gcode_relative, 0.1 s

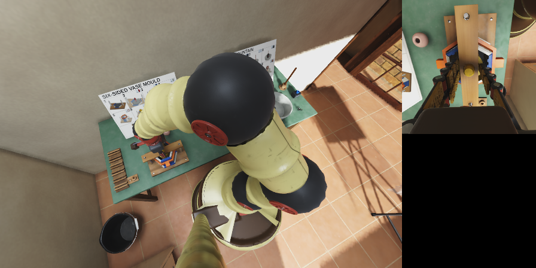R 330 310 146, 5 1 -100, -99 -16 -5, 42. Camera 33 180 903, 40 -11 -91, -26 -97 0

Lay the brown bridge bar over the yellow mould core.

G91 G1 X-0.3 Y-0.5 Z0.5 A0.0 B0.0 C0.0 S55.5
